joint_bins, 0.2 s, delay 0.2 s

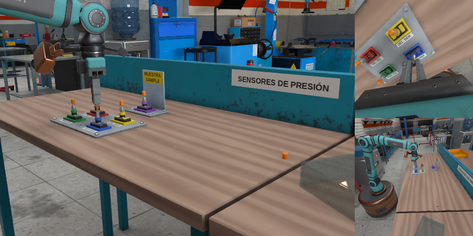R joints -14 8 95 0 77 -165, 715 167 94, 0 0 -100, -1 -100 0, 12. Camera 543 -873 296, 36 90 -25, 92 -38 -2

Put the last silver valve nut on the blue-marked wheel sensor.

128 129 132 128 123 128 0
